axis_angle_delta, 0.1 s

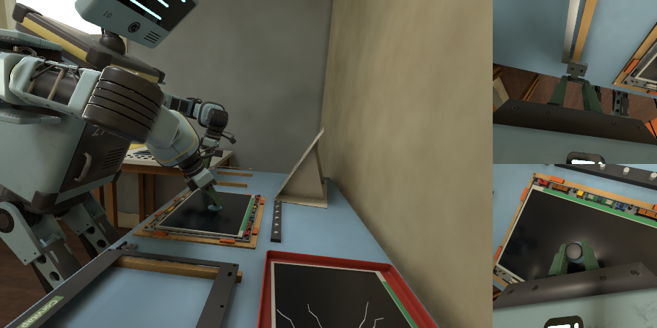R 436 3 40, 43 38 -82, 58 -81 -6, 26. L 311 320 78, -21 0 -98, 1 -100 0, 29. Base. Camera 619 -767 311, -12 97 -19, 99 13 5

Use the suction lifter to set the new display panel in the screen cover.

right position: 0.0 0.0 1.0; rotation: 0.66 0.69 0.31 0.1; gripper: 0.0
left position: 0.0 0.0 0.0; gripper: 0.0
base: 0.0 0.0 0.0
